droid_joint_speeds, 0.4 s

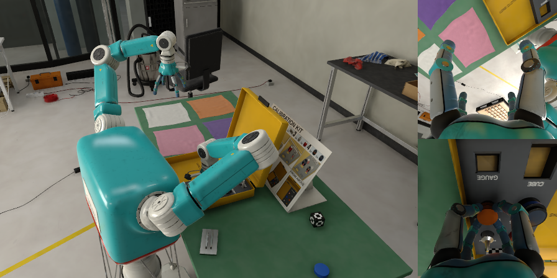R joints 118 35 -102 121 105 -58 66, 319 -50 56, -1 0 -100, 83 56 0, 28, tips 0 -20 123, 20 0 122, 0 22 123, -22 0 122. L joints 156 85 -118 103 -47 103 -48, 350 334 358, 0 0 -100, 0 -100 0, 126, tips 0 73 123, 73 0 123, 0 -73 123, -73 0 123. Torso joints 338. Base. Camera -163 -861 952, 42 71 -56, 86 -52 -1

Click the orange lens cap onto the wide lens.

[-0.01, -0.01, -0.01, 0.00, -0.02, 0.01, 0.01, 0.88, 0.000, -0.050, 0.030, 0.063, 0.000, 0.046, 0.005, 0.070, 0.048, -0.064, 0.000, 0.045, 0.00, 0.00, 0.00, 0.00, 0.00, 0.00, 0.00, 0.00, 0.000, 0.000, 0.000, 0.000, 0.000, 0.000, 0.000, 0.000, 0.000, 0.000, 0.000, 0.000, 0.000, 0.000, 0.000, 0.000]
